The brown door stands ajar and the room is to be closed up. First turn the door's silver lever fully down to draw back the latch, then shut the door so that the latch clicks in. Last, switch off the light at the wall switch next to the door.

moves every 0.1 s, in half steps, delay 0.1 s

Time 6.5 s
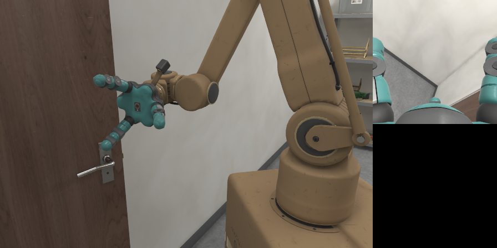C519 R468542388468507406405495532133t500420620i570540620m430540620e538463403

hold
R495504507508502497500t500504500i497498500m503498500
R489512517519504491500t500507500i494496500m506496500
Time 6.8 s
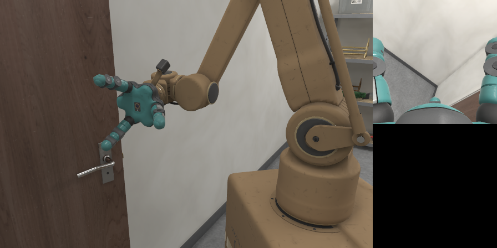C519 R468542388467508406405495532133t500420620i569540620m431540620e538463403

R481522529530508485500t500510500i492495500m508495500
R473530539541512480500t500511499i491495499m509495499
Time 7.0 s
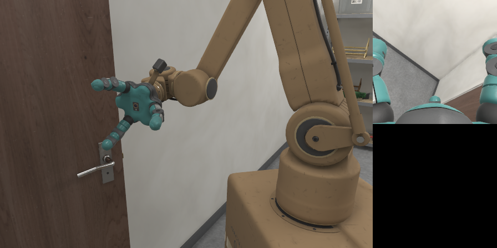C519 R466544390466517407406496534129t500425620i565537620m435537620e540462402

R468536545546516478500t500511499i491495499m509495499
R466538549548518479500t500511499i491495499m509495499
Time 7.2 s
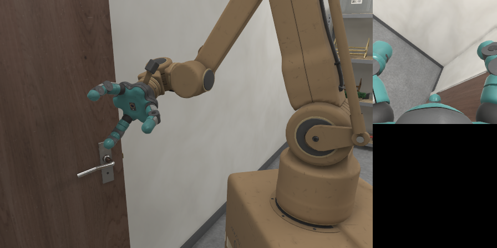C519 R463547395464533413407498537116t500432620i559534620m441534620e543461400

R466540551548518479500t500511500i491495500m509495500
R462542554548520479500t500511500i490494500m510494500
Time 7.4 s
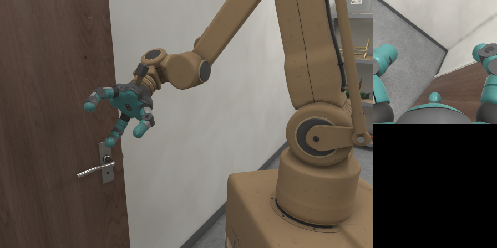C519 R459552400462550422410498543104t500438619i554531619m446531619e545460398

R460544555550522480500t500511500i490494500m510494500
R458544558549524482500t500512500i490494500m510494500
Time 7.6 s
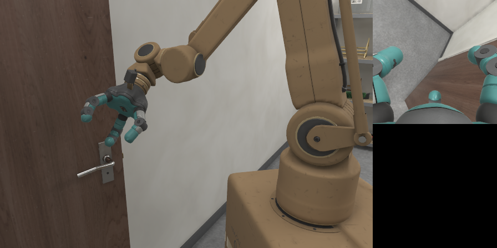C519 R455556406462565435413497549091t500445619i549528620m451528620e546460397

R457546560548526483500t500512500i490494500m510494500
R454550563547526485500t500512500i490494500m510494500
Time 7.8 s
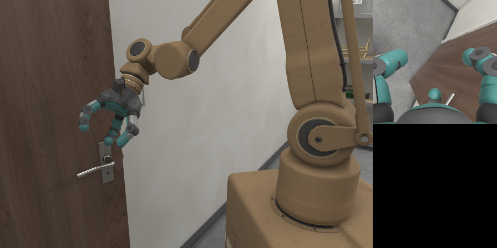C519 R451561412462578450417494555078t500452619i543525620m457525620e545460396

R453552565547528485500t500512500i490494500m510494500
R451554564548530488500t500511500i489494500m511494500
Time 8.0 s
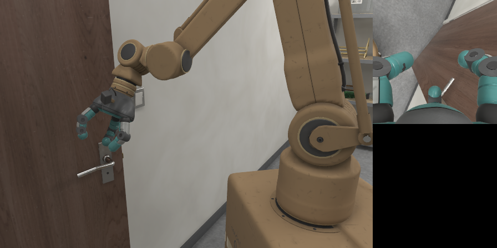C519 R446567419462587467421489561065t500459619i538522620m462522620e543460396

R453554565548530490500t500511500i489494500m511494500
R451554564547528491500t500512500i489494500m511494500
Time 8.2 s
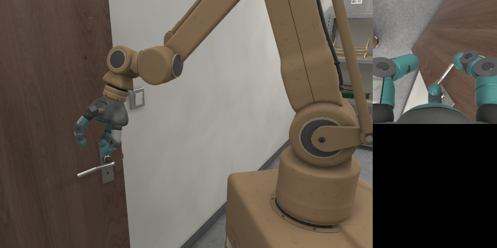C519 R441573426464592486428481566052t500466620i532519620m468519620e538462397

R454550563545526491500t500512500i489494500m511494500
R457546556542524494500t500512500i489494501m511494501
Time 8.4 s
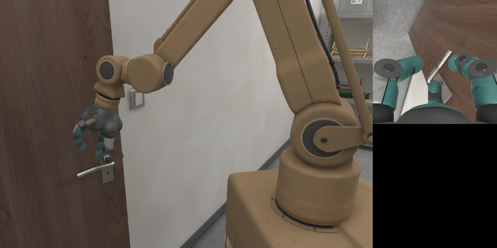C519 R436578433467594505433473569039t500472620i527515620m473515620e532464398

R466538544535522495500t500505500i488493502m512493502
R475530535528518496500t500505500i493496502m507496502
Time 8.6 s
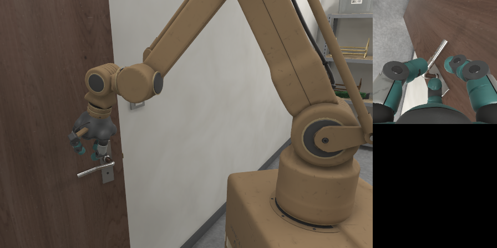C519 R432583439470593521438464570026t500479620i522512622m478512622e525468399

R484520523519510497500t500501499i493496499m507496499
R492510510509504499500t500505497i490494494m510494494
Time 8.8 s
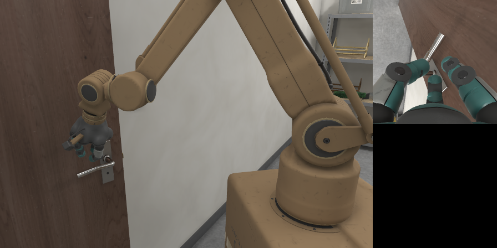C519 R430586442473591530442459570020t500481620i518511624m481511624e520471400

Rt500502500i497498499m504498499
Rt500504499i496498498m504498498
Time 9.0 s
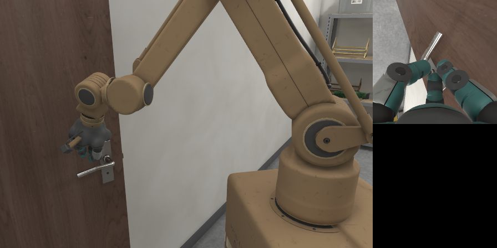C519 R429587443473591533442458570007t500483618i511506621m489506621e518472400

Rt500500501i504502502m496502502
R497510503
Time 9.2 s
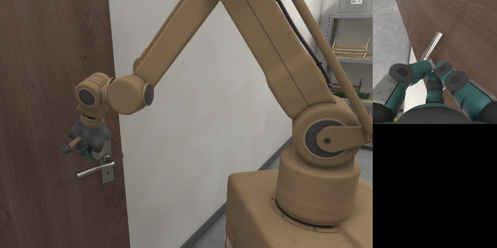C519 R429587443473591533442458570005t500484619i510506620m490506620e518472400

R492526508
R488536512
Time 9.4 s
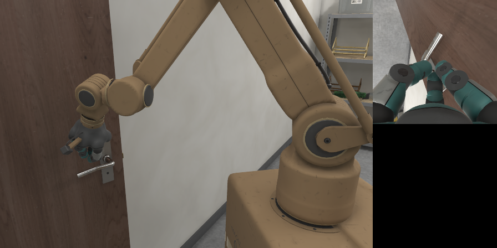C519 R429588443473591533442458570007t500484619i511506621m489506621e517473400

R488540514
R488538512
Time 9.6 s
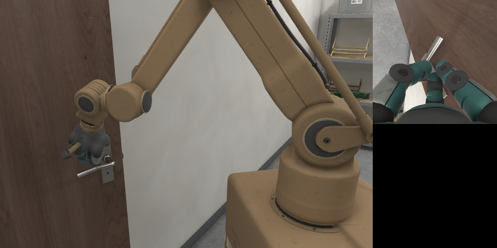C519 R427592445473591533442458570008t500484619i512507621m489507621e514475402

R488536512
R492534510504500495500
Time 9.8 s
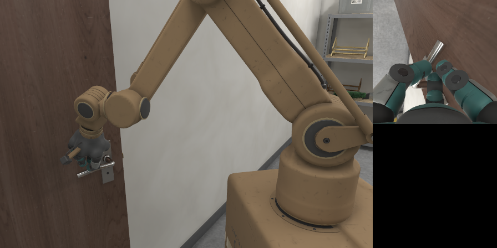C519 R426596446473591533442457570008t500484619i512507621m488507621e511478403

R493530506509500489500
R494528500514500482500
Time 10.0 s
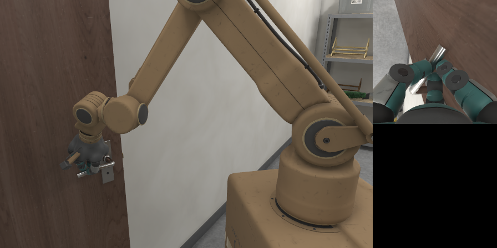C519 R425600447475590535441457569008t500484619i512507621m488507621e508481404

R496530498520500474500
R498532499523500471500m497502502
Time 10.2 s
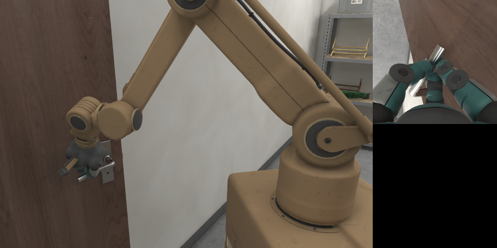C519 R425603447482590540438458566009t500484619i512507621m488507621e505484404

R500534500526502470500
R502534501526502470500
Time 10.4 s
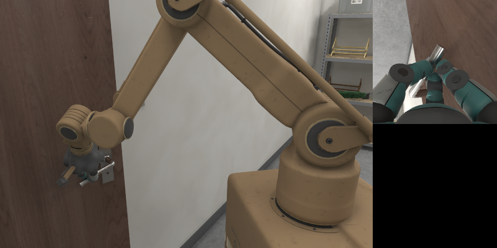C519 R425606447491587548434459563009t500484619i512507621m488507621e500488402

R505534504527500468500t500499500m497502501
R506532507524500469500
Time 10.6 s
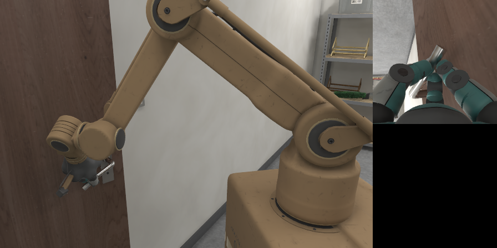C519 R425610447501583556429461559010t500484619i512507621m487508622e495493401

R508528508522502473500
R508522506518500477500t500502499i499499499m502499499
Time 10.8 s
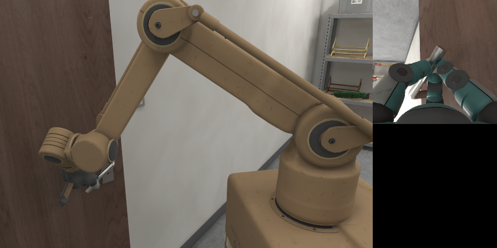C519 R425613448510577563425464556011t500483619i512507621m486508622e491499400

R508518506514500482500t500504498i496498498m505497497
R507512505509500489500m506497497
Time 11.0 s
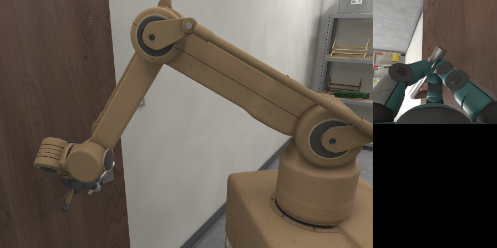C519 R426615448515572568422466553010t500484619i511506621m486508622e488504399

Rt500504498i497498498m506497497
hold
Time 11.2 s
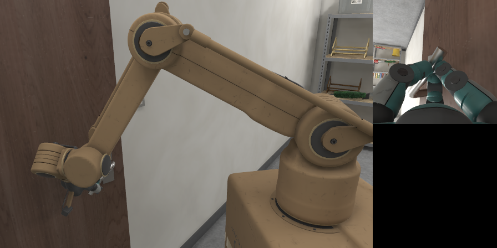C519 R426615448517569570421467552008t500484619i510506620m487508622e486506398

Rt500503499i499499499m504497498
Rt500502500i501500500m502499499
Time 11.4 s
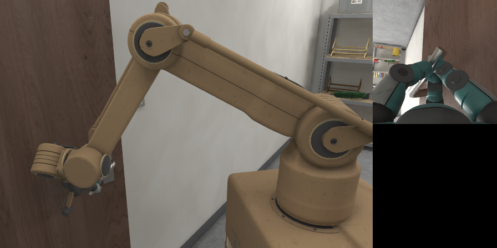C519 R426615448517569570421467552008t500484619i511506620m487507622e486507398

R497506516497500501500t500503499i499499499m504498498
R484504532497496503500t500504498i497498498m505497497
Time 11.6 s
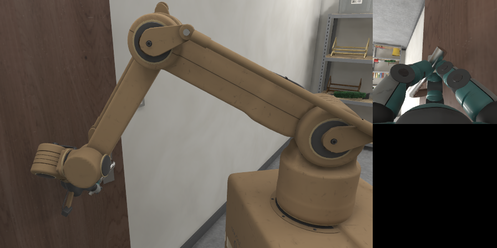C519 R426615448517569570421467552008t500484619i511506621m488507622e486506398

R469504554497490503500
R454504569497486501500t500503498m504498498
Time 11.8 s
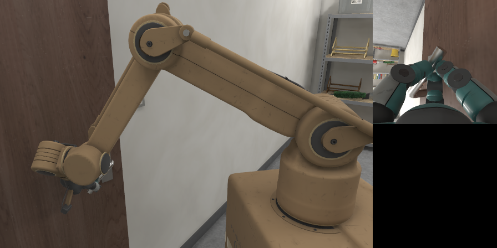C519 R424615451515570569421467551007t500484619i511506620m488507621e486507399

R446504577500484500500i498499499
R441504579500484500500m503498498
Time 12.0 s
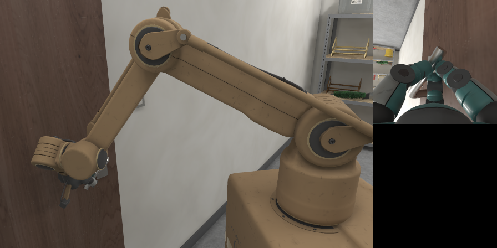C519 R418615458512571570418467547007t500484619i511506620m488507621e486509402

R440504577499482502500
R439504574499482502500m504498498
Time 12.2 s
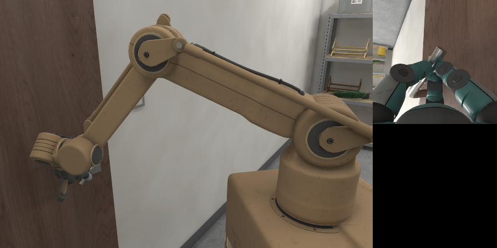C519 R412615466508571570415467542007t500484619i510506620m488507621e485512405

R444504566500484500500i499500500m502499499
R453504554500488500500t500502499i501500500m500499500
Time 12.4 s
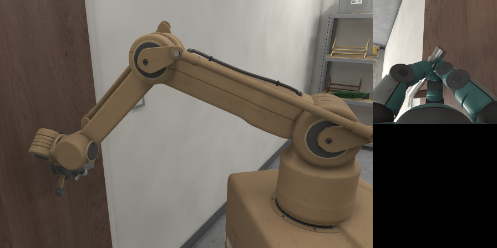C519 R405615472503571571413467537007t500484619i510506620m489507621e485516408

R466504540499490502500t500501500i501501501m499500500
R476504531499492502500
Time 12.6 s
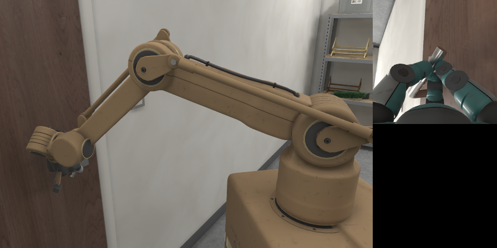C519 R400615477501571571412467533007t500484619i510506620m488507621e484520411

R485504524
R490504518499498502500i503501502m499501501
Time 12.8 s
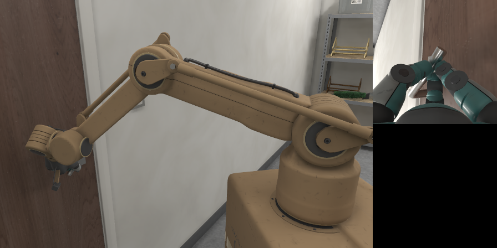C519 R398615479499571571411467531007t500484619i510506620m488507621e483522412

R495504513
Rt500501500
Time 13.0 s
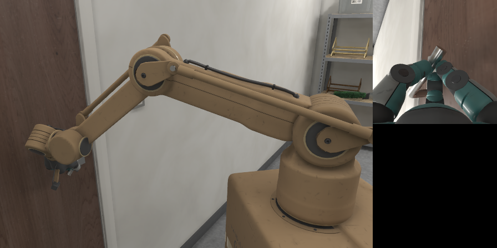C519 R397615479498571571411467531008t500484620i511507621m489507621e483523412

hold
Rt500502499i499500500m499500500
Rt500503498i498499499m501499499
R497500512493498506500
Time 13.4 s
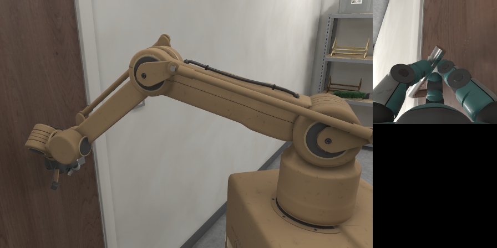C519 R397615479498571570411467531009t500483620i513507622m488507621e483523412

R496490505484498513500t500502499i499499500m499501501
R495480502475500518500
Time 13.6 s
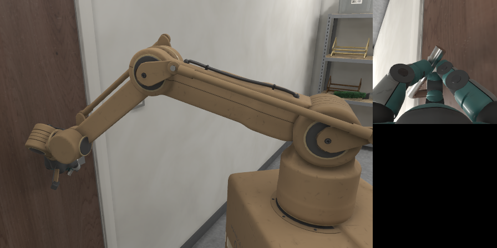C519 R397615479497572569411467532007t500483620i511506621m490506620e484522413

R494472500471500523500t500502499i502501501m496502502
R495468502468500524500
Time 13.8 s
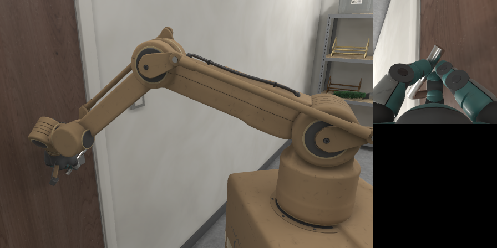C519 R397613479493578563413464535007t500482620i511506621m490506620e485518414

R497468503466498525500
R498468506466498525500
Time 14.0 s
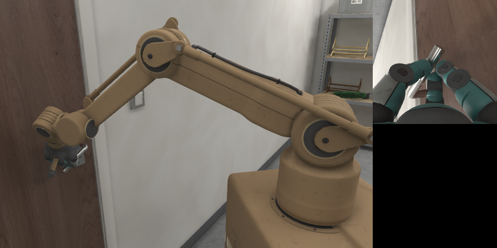C519 R396609478487583554416462539009t500482620i512507621m489506621e488513415

R501466507468498525500i501501501
R503462508470500524500
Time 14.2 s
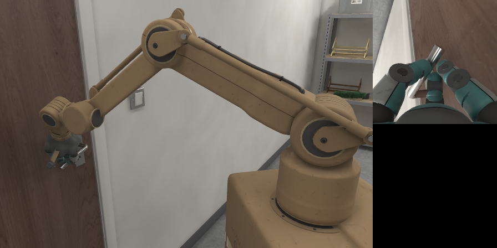C519 R396606478480588543420460544009t500482620i512507621m489506621e491508417

R508456506471500523500t500501499
R521454507480500517500t500501499
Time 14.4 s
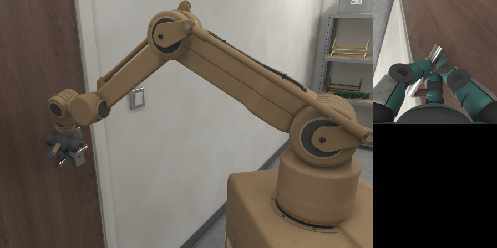C519 R396602478472590533423458548010t500482620i513508622m489506621e495504419

R540454508493498512500
R558458522501498509500
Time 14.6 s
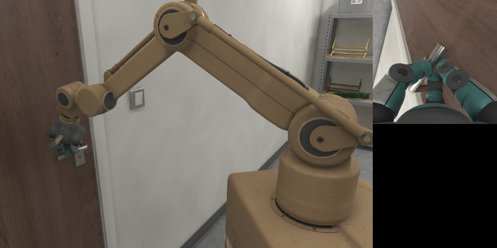C519 R398598479466591526426458552009t500483619i513507622m489506621e498499420

R568464544503500508500
R571470564505500509500
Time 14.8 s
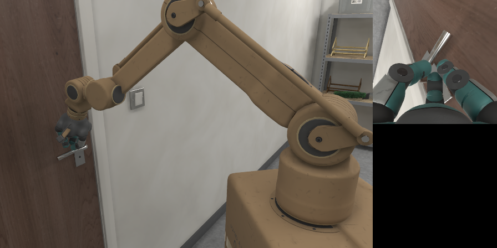C519 R404593480463589526427455551008t500483619i513507622m489506621e503493420

R569474572506500507500m497502501
R569478574506500507500
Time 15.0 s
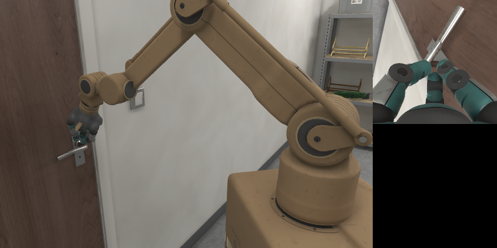C519 R411590487461588527428452551009t500483619i513507622m489506621e508489422

R569480574506500507500
R568482576507500509500
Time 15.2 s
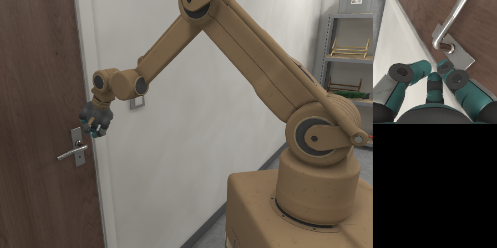C519 R418588495458586529430449550009t500483619i513507622m489506621e512487425

R565482577507502509500
R565482577507502509500
